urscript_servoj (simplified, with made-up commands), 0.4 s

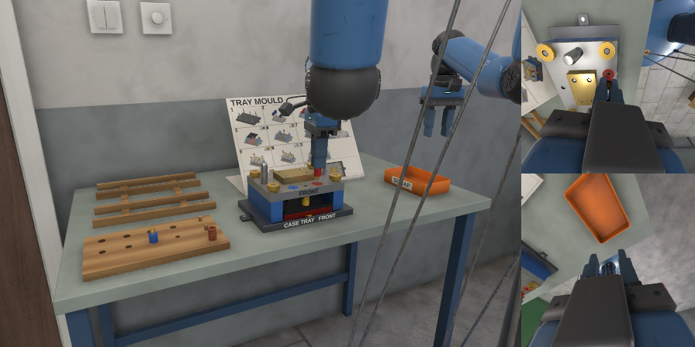R joints 28 -6 114 0 -108 0, 355 -362 184, 0 0 -100, -46 -89 0, 37. L joints -34 4 96 0 -100 -75, 396 6 142, 0 0 -100, -95 31 0, 8. Torso joints 843. Base. Camera -254 520 384, 83 -46 -31, -48 -88 -1
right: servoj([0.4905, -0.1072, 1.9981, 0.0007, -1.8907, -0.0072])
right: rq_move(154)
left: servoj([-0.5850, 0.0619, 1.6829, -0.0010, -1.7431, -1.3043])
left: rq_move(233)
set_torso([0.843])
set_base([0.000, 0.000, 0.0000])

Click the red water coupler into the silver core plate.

left: servoj([-0.5837, 0.0579, 1.6751, -0.0006, -1.7310, -1.3060])
left: rq_move(255)
set_base([0.000, 0.000, -0.0001])
